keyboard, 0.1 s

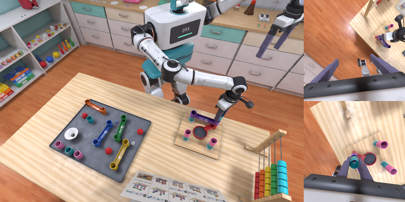R 370 758 481, 0 100 0, -83 0 -56, 33. L 568 460 675, 0 100 0, -86 0 -50, 128. Base. Camera 899, -1 78 62, 100 2 0

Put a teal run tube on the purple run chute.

R> f4 x10
